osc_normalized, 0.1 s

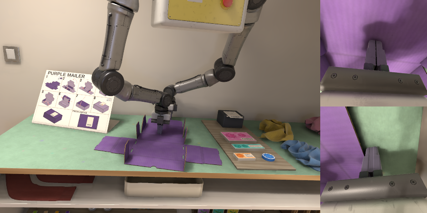R 396 -52 13, 0 0 -100, 94 -34 0, 0. L 218 43 15, 0 0 -100, -34 -94 0, 0. Base. Camera -795 321 466, 93 -25 -29, -24 -97 7

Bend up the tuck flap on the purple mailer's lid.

[-0.014, 0.004, -0.001, 0.000, 0.000, 0.000, 0.99, 0.000, 0.000, 0.000, 0.000, 0.000, 0.000, 0.89, 0.000, 0.000, 0.000]
